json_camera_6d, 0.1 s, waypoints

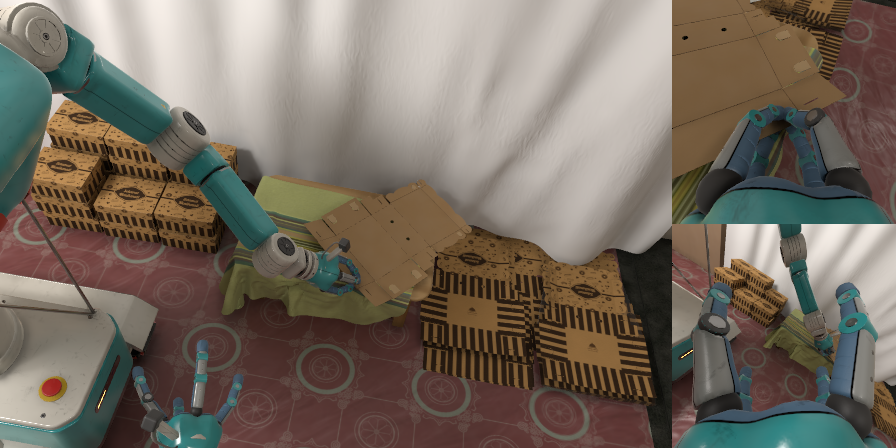R -213 225 850, -18 -67 72, 90 17 39, 126, tips 0 -73 123, 72 0 123, 0 72 123, -72 0 123. L 39 121 1257, 73 28 62, 61 14 -78, 0, tips 0 6 122, 6 0 124, 0 -7 123, -6 0 123. Camera 1263, 7 -62 -78
{"right": {"position": [-0.213, 0.225, 0.850], "rotation": [0.389, -0.720, -0.575, 0.903, 0.174, 0.393], "gripper": 0.126, "thumb": [0.000, -0.073, 0.123], "index": [0.072, 0.000, 0.123], "middle": [0.000, 0.072, 0.123], "ring": [-0.072, 0.000, 0.123]}, "left": {"position": [0.039, 0.121, 1.257], "rotation": [0.303, -0.951, 0.071, 0.610, 0.136, -0.780], "gripper": 0.000, "thumb": [0.000, 0.006, 0.122], "index": [0.006, 0.000, 0.124], "middle": [0.000, -0.007, 0.123], "ring": [-0.006, 0.000, 0.123]}}

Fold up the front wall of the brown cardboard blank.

{"right": {"position": [-0.213, 0.225, 0.851], "rotation": [0.389, -0.720, -0.575, 0.903, 0.175, 0.393], "gripper": 0.126, "thumb": [0.000, -0.073, 0.123], "index": [0.072, 0.000, 0.123], "middle": [0.000, 0.072, 0.123], "ring": [-0.072, 0.000, 0.123]}, "left": {"position": [0.065, 0.120, 1.273], "rotation": [0.307, -0.949, 0.073, 0.622, 0.142, -0.770], "gripper": 0.000, "thumb": [0.000, -0.022, 0.099], "index": [-0.032, 0.000, 0.083], "middle": [0.000, 0.030, 0.086], "ring": [0.029, 0.000, 0.085]}}
